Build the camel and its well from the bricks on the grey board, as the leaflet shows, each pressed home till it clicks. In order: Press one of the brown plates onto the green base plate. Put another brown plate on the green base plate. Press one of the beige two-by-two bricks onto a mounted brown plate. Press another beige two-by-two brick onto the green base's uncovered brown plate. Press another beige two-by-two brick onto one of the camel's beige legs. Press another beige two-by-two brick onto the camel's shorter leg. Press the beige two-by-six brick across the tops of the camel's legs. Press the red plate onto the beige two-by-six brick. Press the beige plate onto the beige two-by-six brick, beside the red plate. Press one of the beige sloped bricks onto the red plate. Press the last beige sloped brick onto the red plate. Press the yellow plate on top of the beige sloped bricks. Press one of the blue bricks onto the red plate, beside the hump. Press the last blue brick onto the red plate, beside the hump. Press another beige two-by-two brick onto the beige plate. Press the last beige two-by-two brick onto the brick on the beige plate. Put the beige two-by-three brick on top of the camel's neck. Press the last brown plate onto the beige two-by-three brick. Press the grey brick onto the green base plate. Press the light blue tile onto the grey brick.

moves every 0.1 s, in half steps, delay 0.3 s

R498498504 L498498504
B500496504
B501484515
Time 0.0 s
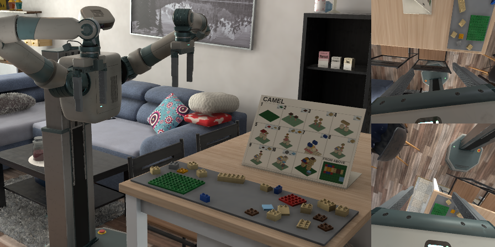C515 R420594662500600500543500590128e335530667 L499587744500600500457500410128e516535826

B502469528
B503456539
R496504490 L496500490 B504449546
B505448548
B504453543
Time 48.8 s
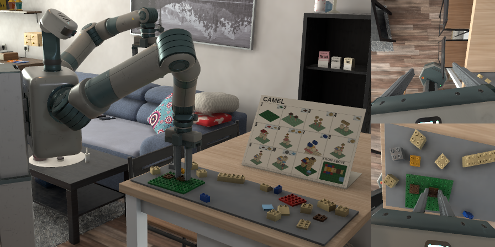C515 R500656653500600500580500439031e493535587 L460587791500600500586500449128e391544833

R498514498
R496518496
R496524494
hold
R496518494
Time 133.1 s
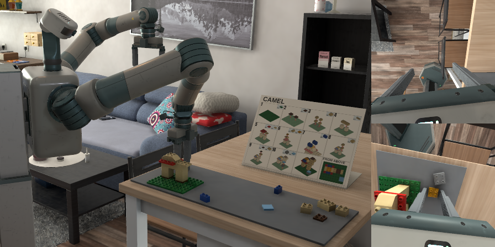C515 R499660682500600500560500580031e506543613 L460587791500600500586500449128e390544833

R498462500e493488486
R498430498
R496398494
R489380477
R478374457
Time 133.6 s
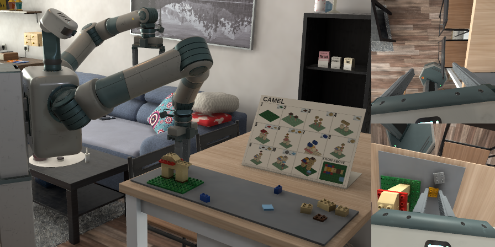C515 R499657682500600500560500580031e505542612 L461587791500600500586500449128e390544833

R465390430
R454418406e445484383
R450454402
R458490414
R471514441
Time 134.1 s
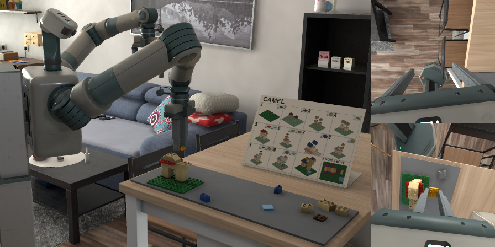C515 R496634674501600500560499580031e496531599 L460587791500600499586500449128e390544833

R483522469
R493518488
hold
hold
hold
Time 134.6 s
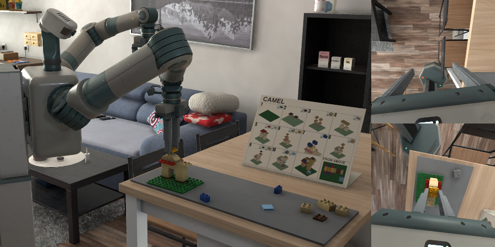C515 R489633661500600500560500580031e489533582 L461587791500600500586500449128e391544833

hold
hold
R498502500
R498504500
R498506500
R498508500
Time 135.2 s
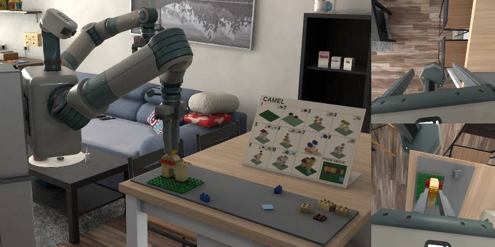C515 R489634661500600500560500580031e489533582 L460587791500600500586500449128e391544833

R498512500
R498514498
R498518496
R496522494
R496520494
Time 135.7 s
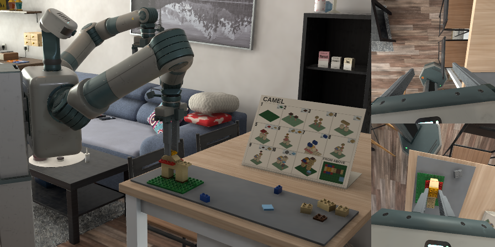C515 R489635661500600500560500580031e490534583 L460587791500600500586500449128e391544833

hold
R498508496
R498500498
hold
R498498498
hold
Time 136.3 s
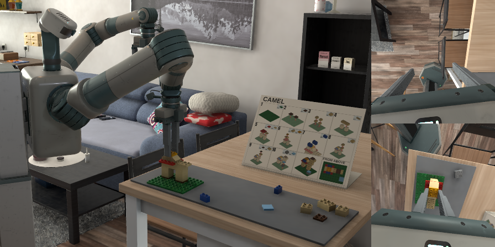C515 R489636661501600500560500580031e490534583 L460587791500600499586500449128e391544833

hold
R498498498500500500515
hold
hold
hold
R498496500
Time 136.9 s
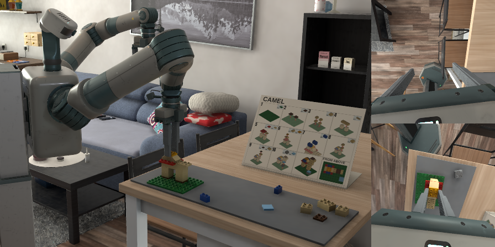C515 R489636661500600500560500580042e490534583 L460587791500600500586500449128e391544833

R504478498
R516460495
R547454486
R577464475
R606488467e505538468
R622512463500498500500
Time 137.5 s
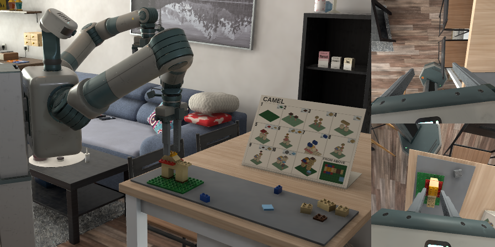C515 R490634660500600500560500580046e489533582 L461587791500600500586500449128e391544833

R628530462
R630538462
R628538460
R628538460
R628540462
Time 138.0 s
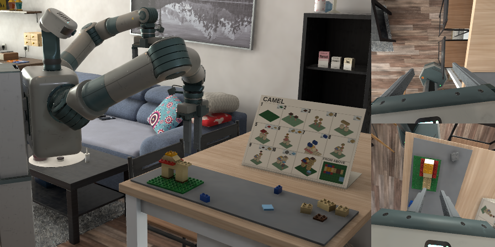C515 R508631655499600500560500580046e489540576 L460587791500600500586500449128e391544833

R630540462
R630540462e537540532
R630540462e540544538
R630540464500498498500e540534550
R630540464e541526562
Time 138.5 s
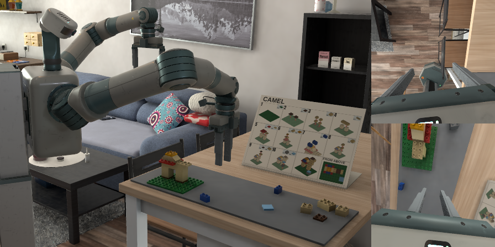C515 R534639647499600500560500580046e494547577 L460587791500600500586500449128e390544833

R626536465
R620534467
R601530472
R581524478
R551514486
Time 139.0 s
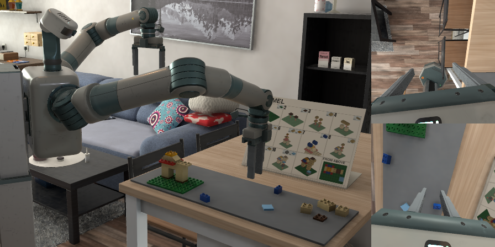C515 R564648638498600501559500581046e502554586 L461587791500600500586500449128e390544833

hold
hold
hold
hold
hold
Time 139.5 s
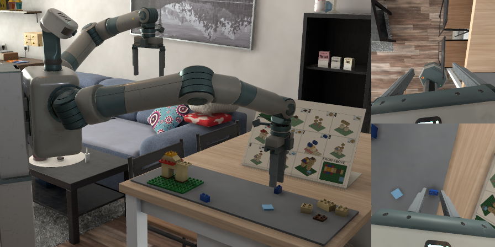C515 R579653634499600500559500581046e508561594 L461587791500600500586500449128e390544833

hold
hold
R496498502
hold
hold
hold
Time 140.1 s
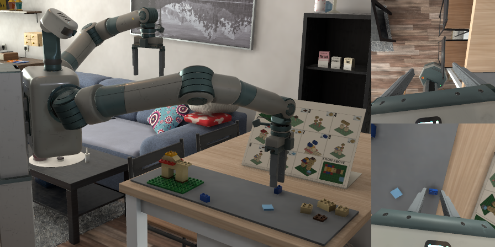C515 R580653634500600500559500581046e508560594 L461587791500600500586500449128e390544833

R498510500
R500524500e509506520
R500532500e509504524
R500528500e509502526
R498516502
R498506500
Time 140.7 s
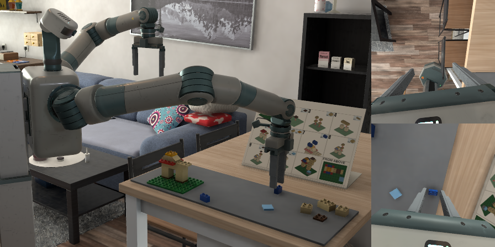C515 R580654634500600500559500581046e508561595 L460587791500600500586500449128e390544833

hold
hold
hold
hold
R496498500498500500460
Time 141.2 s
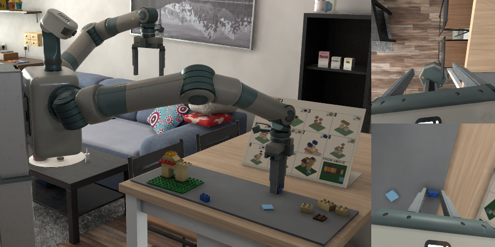C515 R580659634500600500559500581046e509561597 L460587791500600500586500449128e390544833

R496498500498500500460
R496498502500500500460
R498498502500500500490
R496488502500508500490
R490470502500524500490
R472454509500538498500
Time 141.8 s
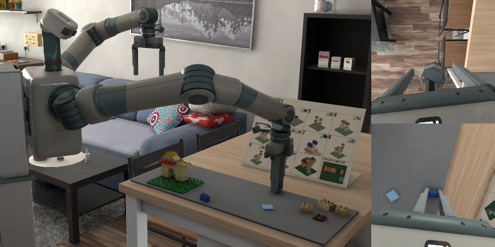C515 R580659634500600500559500581031e509560598 L461587791500600500586500449128e390544833

R445446520500546498500
R419448530500548500500
R400454538500550500500
R392462543500550502500
R388468545500550502500
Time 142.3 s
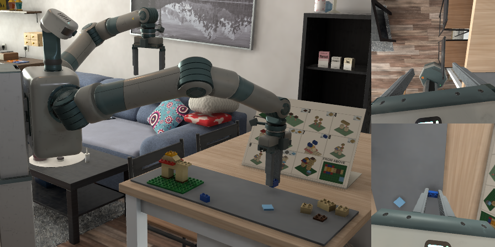C515 R575652636501600500574500567031e506555596 L461587791500600500586500449128e390544833

R386470545500550502500
R384470543502552502500e470452489
R384470543502552502500e473462485
R384470543502552502500e477476479
R384470545500550500500e481482483
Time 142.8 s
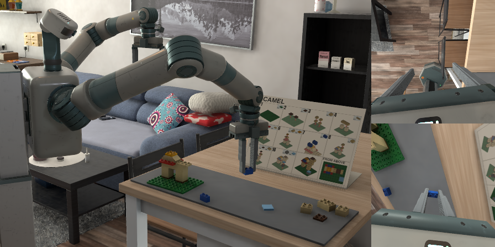C515 R553645645501600499593500537031e499540593 L461587791500600500586500449128e390544833

R384472545500550500500e487490483
R386472545500550500500e488488491
R386470545502550502500e490490496
R386470545502552502500e492484506
R384472543500552502500e496488508
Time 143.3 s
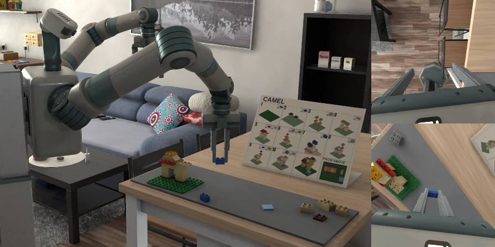C515 R530639655501600499600499502031e493533589 L460587791500600500586500449128e391544833

R386476543500552502500e501490514
R388482539500550502500e505496518
R403494532502550502500e509502516
R421508521502550500500e515514513
R446518510502542500500e518518511
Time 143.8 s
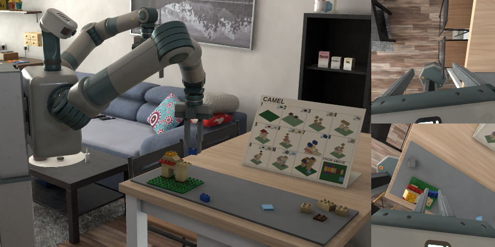C515 R509634663501600499595499469031e491530589 L460587791500600500586500449128e391544833

R470522503
R486518499500512502500
hold
hold
hold
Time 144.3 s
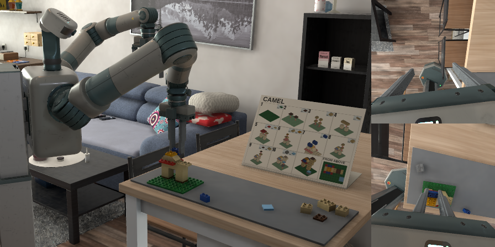C515 R494636668500600500581500441031e493531591 L460587791500600500586500449128e391544833

hold
hold
hold
R500500498
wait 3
R496500496
R494502494
R494504492
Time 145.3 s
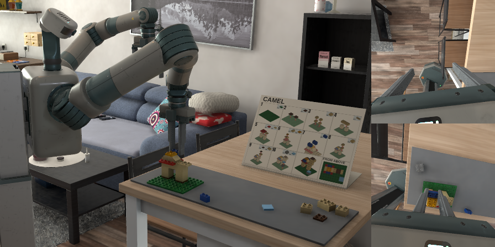C515 R494637668500600500580500440031e493532592 L460587791500600500586500449128e391544833

R494504494
R496504496
R498504498
R498506498
R498508498
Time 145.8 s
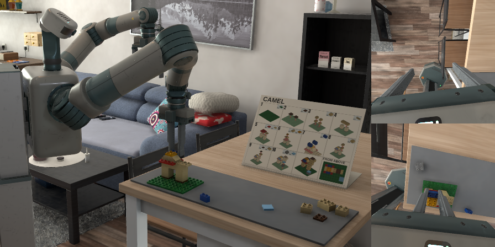C515 R493638667500600500580500440031e493532591 L460587791500600500586500449128e391544833

R498510496
R498514496
hold
hold
R498504496
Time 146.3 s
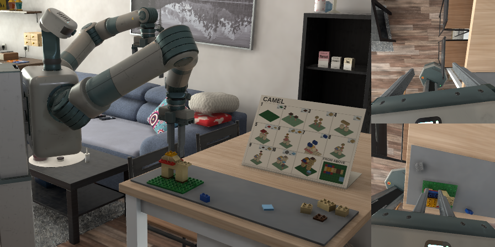C515 R493640667500600500580500440031e494532591 L460587791500600500586500449128e391544833

R498500498
hold
hold
hold
R498500498500500500516
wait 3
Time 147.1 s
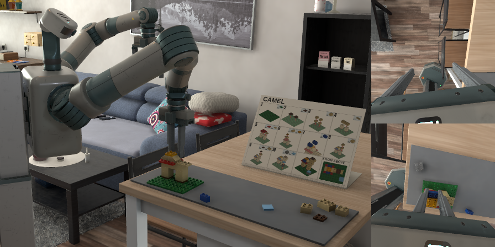C515 R493640667500600500580500440031e494532592 L460587791500600500586500449128e391544833

R500494500
R502476504498504500500
R506454508496506502500
R514430501496510504500
R521420485496510504500e475482477
R532444447494510504500e476506445
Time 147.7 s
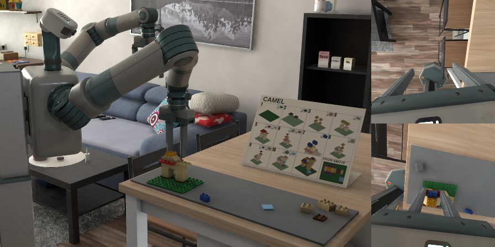C515 R494638667499600499580500439047e494532592 L461587791500600500586500449128e391544833

R540484410494510504500
R545524384494510506500
R546544376494510506500
R544552376494510506500
R543554378494510504500e480572415
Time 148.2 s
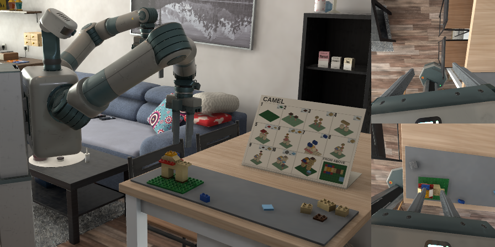C515 R500628659496600496575500434047e489530584 L460587791500600499586500449128e391544833

R543556378494510504500e479576423
R543556380492510504500e477574425
R543558384492510504500
R539560394492508504500
R530562415494508504500
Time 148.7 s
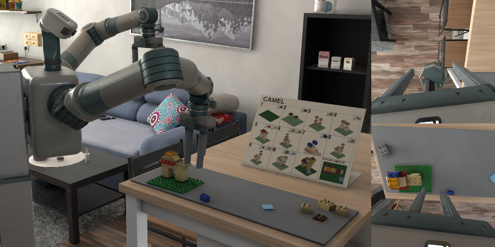C515 R509639633492599493570501429047e484545565 L460587791500600500586500449128e391544833

R519556439494508504500
R509538466
R503520484496504502500
hold
hold
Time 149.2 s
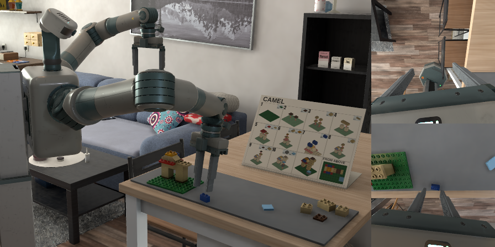C515 R515650616488599490566501425047e480557554 L461587791500600500586500449128e391544833

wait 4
R496496502
hold
hold
R498498502
hold
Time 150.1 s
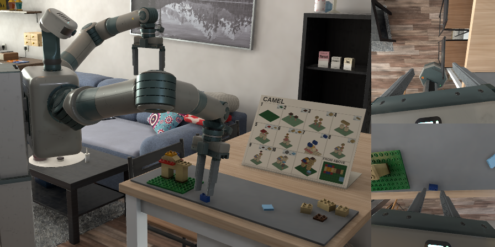C515 R516653614487598489565500424047e480558555 L461587791500600500586500449128e391544833

hold
R498512500
R498524500
R498530502500498500500
R500526502
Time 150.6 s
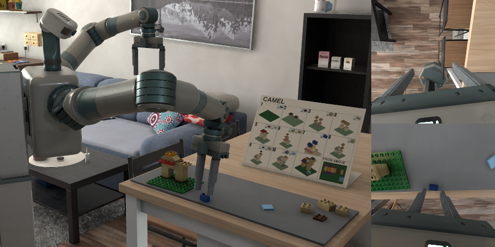C515 R516653614487598489565500424047e481557555 L461587791500600500586500449128e391544833

R498516502
hold
hold
R498498500
hold
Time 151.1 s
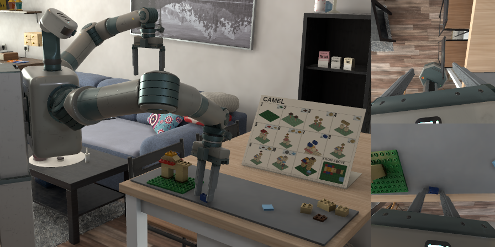C515 R516658614486598488565500424047e482558556 L461587791500600500586500449128e391544833

hold
R498498500500500500460
R498498500500500500460
R498498500500500500468
hold
R496486504500498498500
